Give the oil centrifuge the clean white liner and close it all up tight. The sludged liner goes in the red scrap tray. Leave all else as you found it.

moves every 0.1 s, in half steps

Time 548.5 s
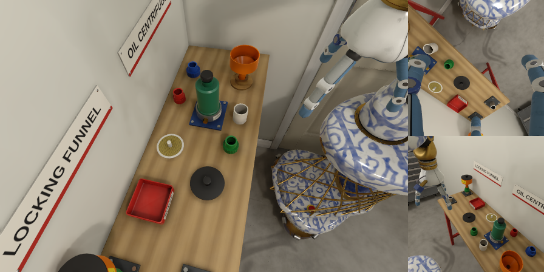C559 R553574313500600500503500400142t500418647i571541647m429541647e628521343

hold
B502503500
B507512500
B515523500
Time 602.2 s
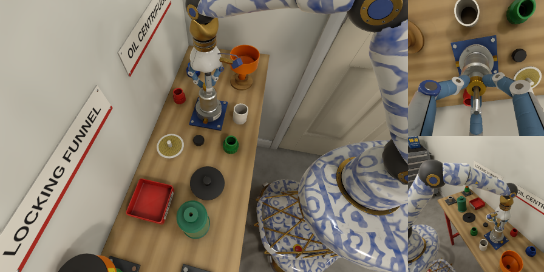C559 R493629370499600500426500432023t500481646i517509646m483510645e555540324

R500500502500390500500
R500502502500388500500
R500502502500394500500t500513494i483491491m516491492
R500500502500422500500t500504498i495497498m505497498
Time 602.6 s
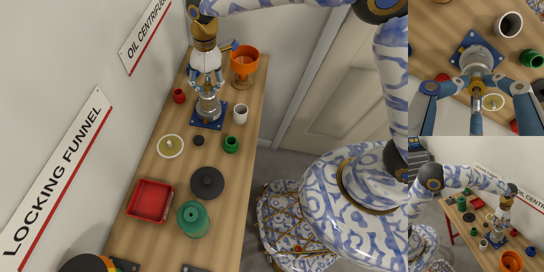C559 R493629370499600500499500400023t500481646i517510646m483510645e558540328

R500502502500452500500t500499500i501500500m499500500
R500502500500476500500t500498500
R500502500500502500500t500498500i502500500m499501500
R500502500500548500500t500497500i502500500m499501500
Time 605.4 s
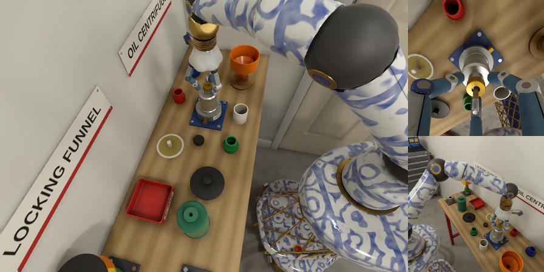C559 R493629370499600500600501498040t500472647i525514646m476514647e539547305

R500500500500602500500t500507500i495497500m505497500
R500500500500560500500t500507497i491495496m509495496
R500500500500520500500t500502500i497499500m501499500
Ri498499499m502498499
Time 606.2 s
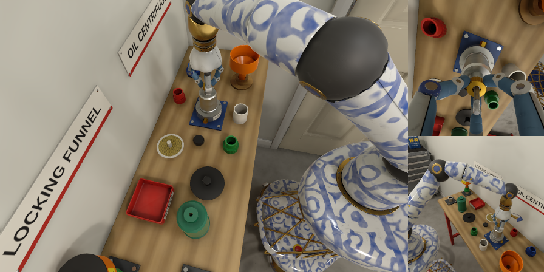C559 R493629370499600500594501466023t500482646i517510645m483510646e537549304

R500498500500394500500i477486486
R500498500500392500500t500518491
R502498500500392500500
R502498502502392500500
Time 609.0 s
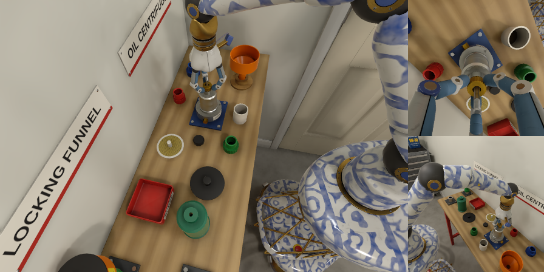C559 R493629370500600500521500402027t500480646i519511646m481511647e558540329

R502500500500548500500t500497500i502500500m499501500
R502500500500592500500t500493500i506503500m495503499
R500500500500608500500i505503500m494502499
R498500500500612500500t500495500
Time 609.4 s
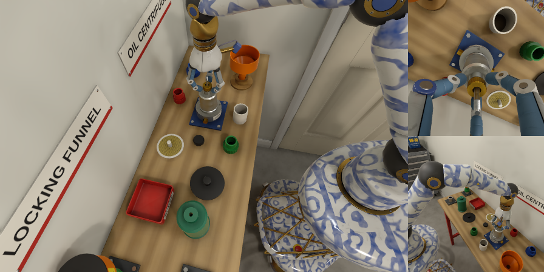C559 R493629370500600500467499406037t500474646i523513646m478514646e557540326

R498498500500612500500m497501500
R500498500500612500500i500501500
R500500500500612500500
R500500498500610500500
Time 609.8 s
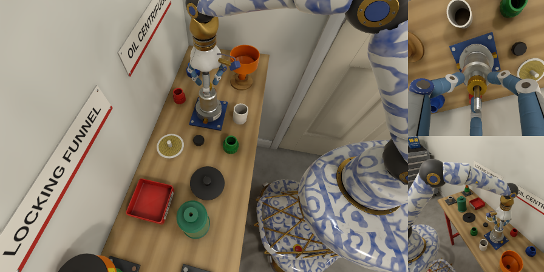C559 R493629370499600500407499462041t500472646i525514646m475515646e554540322

R500500500500610500500
R500498500500612500500
R500498500500612500500
R500500500500612500500
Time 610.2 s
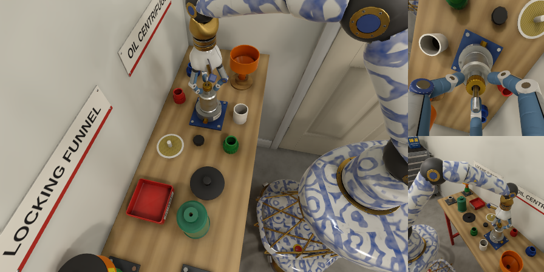C559 R493629370499600500410499543041t500472646i525514646m475515646e551540319

R500500500500610500500
R500500500500610500500
R500498500500612500500
R500500498500612500500
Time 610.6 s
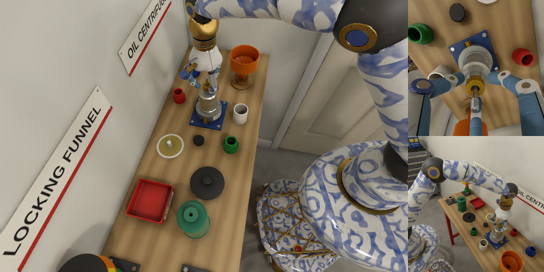C559 R493629370499600500472500596041t500472646i525514646m475515646e548541315

R500500500500610500500
R500500500500610500500
R500500500500612500500e480512478
R500500500500612500500
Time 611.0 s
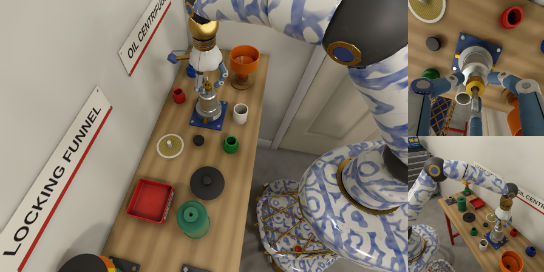C559 R493629370500600500552500585041t500472646i524514646m475515646e544544311

R500498500500610500500
R500498500500610500500
R500500498500612500500
R500500498500612500500t500502500i498498500m501499500
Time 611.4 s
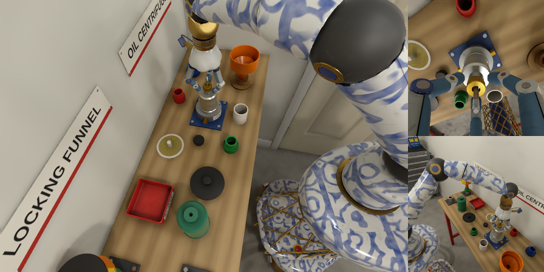C559 R493629370499600500598501519041t500472646i524514646m475515646e540546307

R500500500500612500500t500508500i493496500m506496500
R500500500500600500500t500511500i490494500m509495500
R500500500500560500500t500506500i496498500m509495500
Rt500504501i499500500m503498501
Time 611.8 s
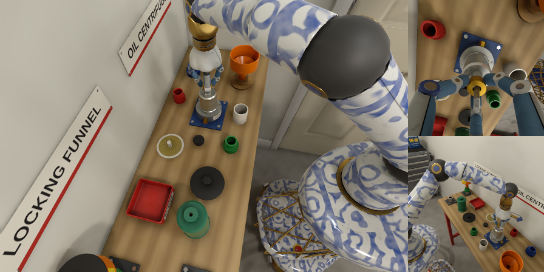C559 R493629370499600500588501453027t500480647i519510647m481511646e537549304

Rt500504498i493497497m504497498
Rt500511495i483491492m512492493
R500500500500490500500t500518491i475487486m521487487
R500500500500452500500t500514493i480490489m517490490e504496504
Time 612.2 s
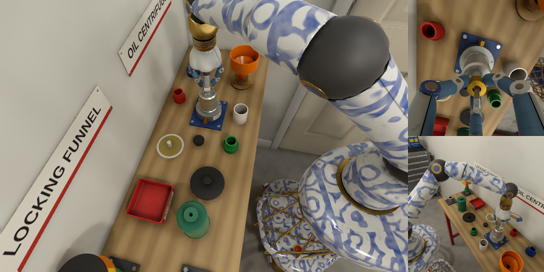C559 R493629370499600500589501454024t500481646i518510647m482510646e537549304

R500498500500412500500i481490490m517492491
R500498500500394500500i481488489m519492490
R502498500500392500500t500515492i480486487m522491488
R502498500500392500500t500517491i478485486m524489486
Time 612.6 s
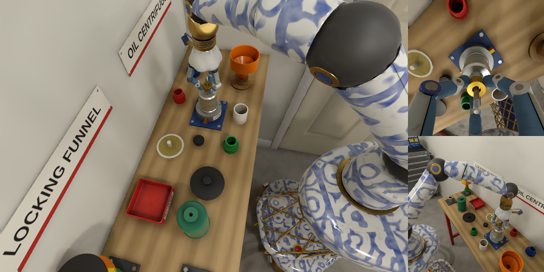C559 R493629370499600500599501515024t500482646i517511646m481509646e540546307

R502498500500392500500t500519490i477484485m525489485
R502498502500392500500
R502498502500392500500
R502498502500392502500
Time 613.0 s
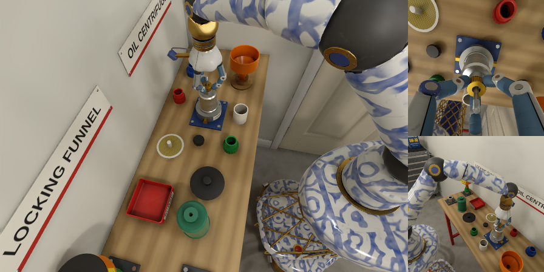C559 R493629370500600500549500587023t500481646i517510646m482509646e544543311

R502498502500392502500
R500500502500392500500
R500500504500392500500
R500498504500390500500
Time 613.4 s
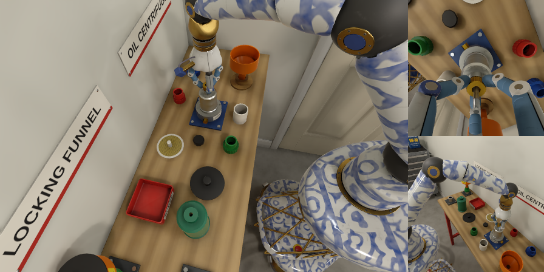C559 R493629369499600499470500596023t500481646i517510646m482509646e548541315

R500500504500390500500
R500500504500392500500
R500500502500394500500
R500500502500392502500i477485485m524490486
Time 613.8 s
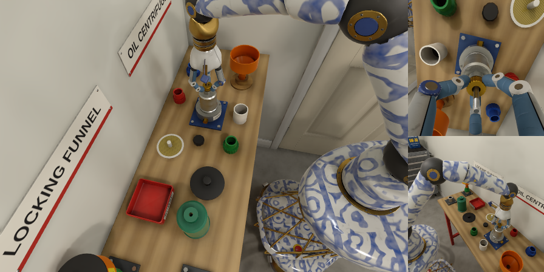C559 R493629369500600500410500544023t500481646i517509646m482509645e551540319

R500500502500392502500
R498500502500392500500
R498500502502392500500
R498500502500392500500
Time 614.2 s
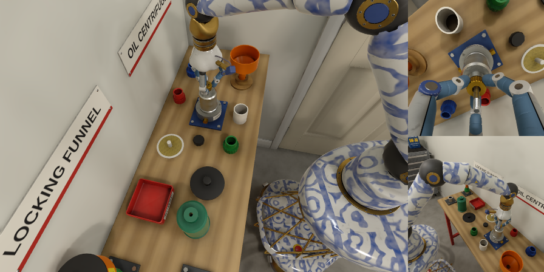C559 R493628370499600500406499465023t500481646i518509646m482510645e554540323

R500500502500392500500
R500500502500392500500
R500500502500392500500
R500500500500392500500e508500512
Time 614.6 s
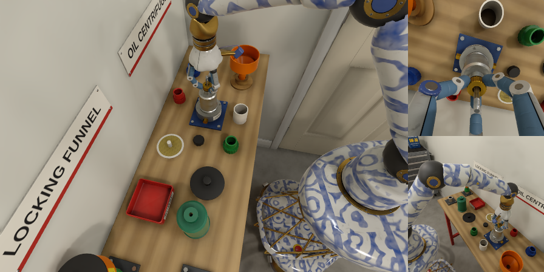C559 R493628370500600500452500412023t500482646i518509646m482510645e557540327

R500500500500398502500t500513494i483488490m518492491
R500500500500424500500t500504499i495496498m505498498
R500500500500452500500t500499500i501500500m499500500
R500500500500476500500t500499500i501500500m499501500
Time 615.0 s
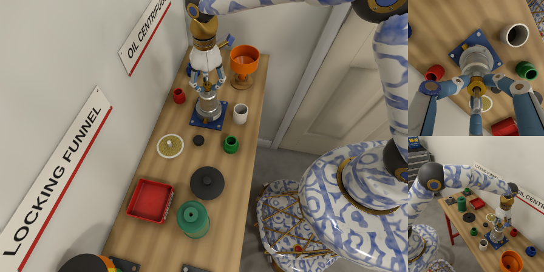C559 R493628370499600500518500402026t500481646i518511647m481510646e558540329

R500502500500500500500t500498500i502500500m499501500
R500502500500548500500t500498500i502500500m499501500
R500500500500592500500t500493500i506503500m496503500
R500498500500610500500m495503500
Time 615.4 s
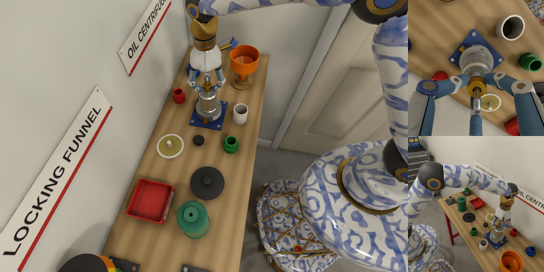C559 R493628370499600500486500401031t500477646i521511647m479512646e557540327

R500498500500610500500t500495500m497502500
R500500500500610500500i501502500
R500500498500612500500t500499500
R500500500500612500500
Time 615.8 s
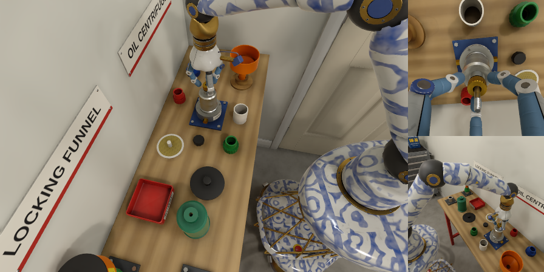C559 R493628370499600500418499443040t500472646i525514647m476514646e555540323

R500498500500612500500
R500498500500612500500
R500500500500610500500
R500500500500610500500
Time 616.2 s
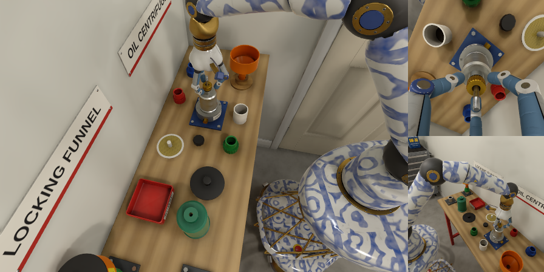C559 R493628370499600500403499523040t500472646i524514647m476514646e552540320

R500500500500612500500
R500498500500612500500
R500498500500610500500
R500500500500610500500
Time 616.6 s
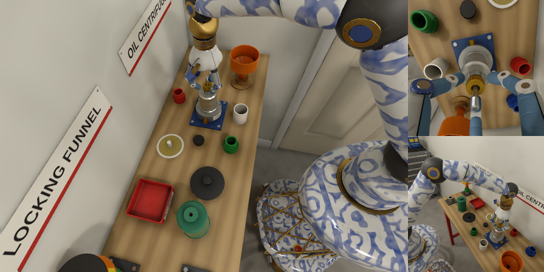C559 R493628370499600500452500588040t500472646i524514647m476514646e549541316

R500500498500612500500
R500500500500612500500e480510476
R500500500500612500500
R500500500500610500500
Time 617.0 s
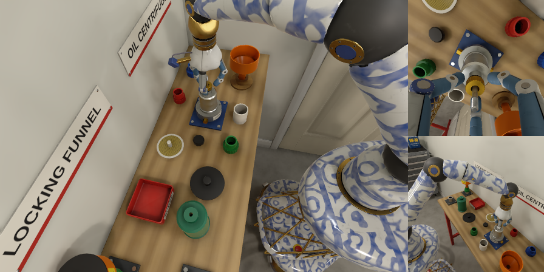C559 R493628370499600500533500594040t500472646i524514647m476514646e545543311

R500500500500610500500
R500498500500612500500
R500500500500612500500
R500500500500612500500
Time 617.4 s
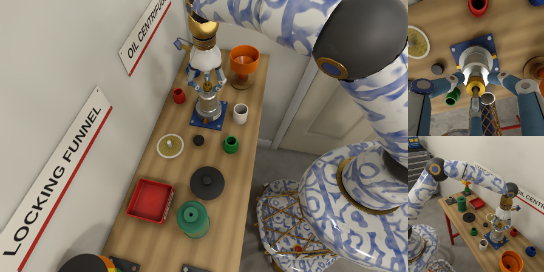C559 R493628370499600500592501538040t500472646i524514647m476514646e541545308

R500500498500612500500t500503500i497498500m502499500
R500498498500610500500t500508500i492495500m507496500
R500500500500600500500t500502500i498499499m501499500
R500500500500560500500t500506498i491495496m508495497
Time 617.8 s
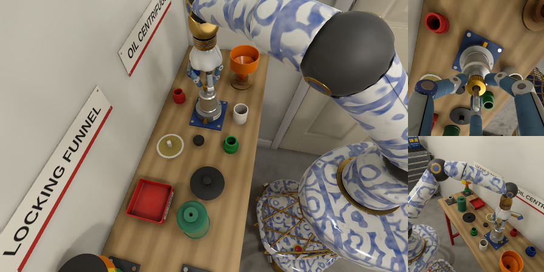C559 R493628370499600500592501460030t500477646i520512647m480512646e537548304

R500500500t500502500i497498500m502499500
R500500500500502500500t500503501i501501501m503499501
Rt500500501i498499499m502499499
R500500500500490500500t500508496i487493493m512493494
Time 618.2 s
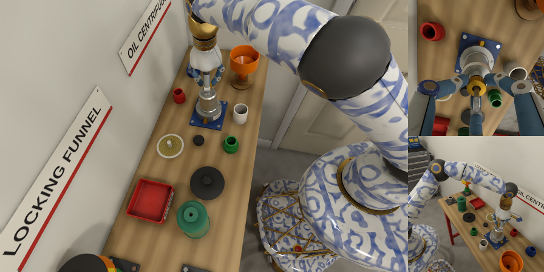C559 R493628370499600500588501452028t500479647i520511647m481511646e537549303

R500500500500450500500t500515492i479488487m520489488
R500500500500412500500t500511494i483490491m516492492
R500498500500394500500t500511495i483490491m517492491
R500498502500392500500t500512494i481488490m520492490e514490514
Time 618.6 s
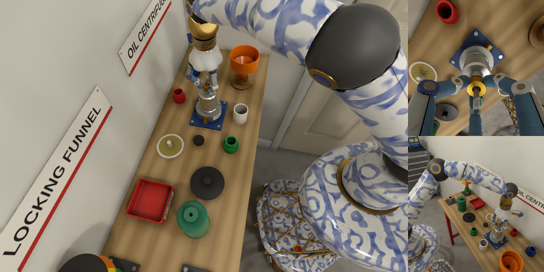C559 R493629370499600500600501505024t500481645i517511645m482509645e540546306

R500498502500392500500t500515493i479487488m522491488
R500498500502392500500t500516492i479486487m524490487
R500498502500392500500
R500498502500392500500m524491487
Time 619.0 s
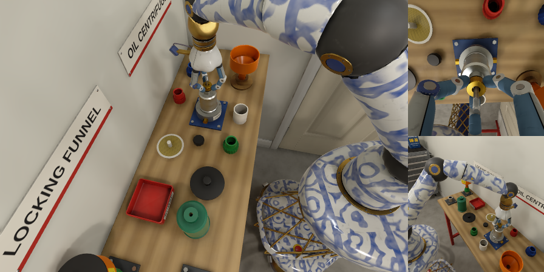C559 R493628370500600500566500576024t500481645i516511645m481508645e543544310

R500498502500392502500
R500498500500390502500
R500498502500392500500
R500498502500392500500
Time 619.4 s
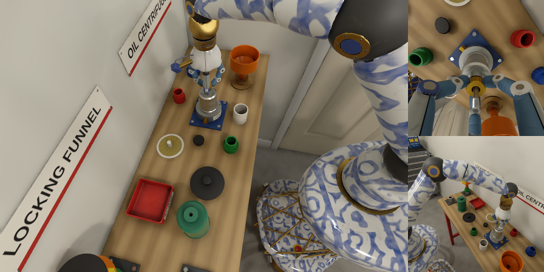C559 R493628370499600500490500599023t500480645i516510645m481508645e547542314

R500498502500392500500
R500498502500392500500
R500498502500392500500i480486487m524492486
R500498502500392500500
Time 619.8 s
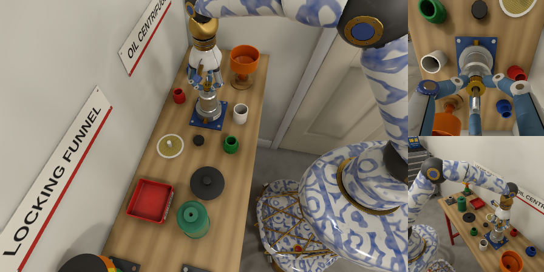C559 R493628370500600500421500561023t500480645i517510645m482508645e550541318

R500500502500392500500
R500498502500392500500
R500498502500392500500m523492488
R500500502500392500500
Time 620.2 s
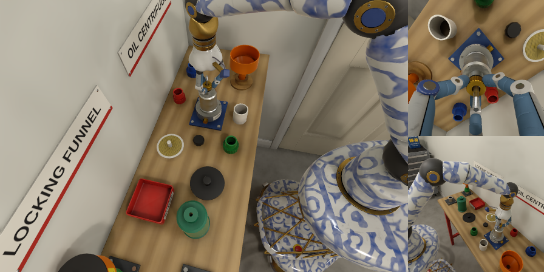C559 R493628370500600500401500485024t500480645i518509645m483509645e553540321

R500500502500392500500
R500500502500392500500
R500500502500392500500
R500500500500392500500
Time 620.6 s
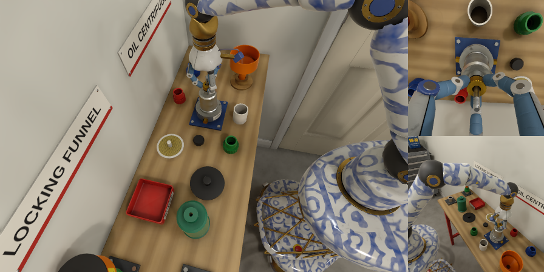C559 R493628370500600500443500418024t500481645i518510645m483510645e556540325

R502500500500392500500
R502500502500398500500t500511495i484490491m516493492
R502500502500424500500t500503499i495497498m505498498
R502500502500452500500t500499500i501500500m500501500
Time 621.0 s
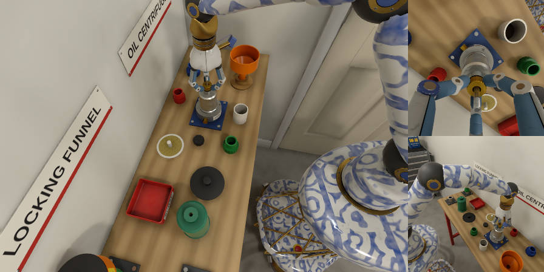C559 R493628370499600500511500401025t500481645i518511645m482510645e559540328

R500500500500476500500t500498500i502500500m500501500
R500500500500500500500t500498500i502500500m500501500
R502500500500546500500t500498500i502500500m499501500
R502500500500586500500t500497500i503501500m498502499
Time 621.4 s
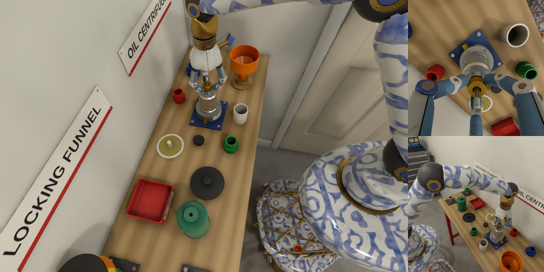C559 R493628370499600500507500400029t500478645i520511646m480512646e559540328

R500500500500602500500t500497500m498501499
R498498500500606500500
R498498500500606500500t500498500i502501500m498501500
R500500500500606500500t500497500i502501500m498501501
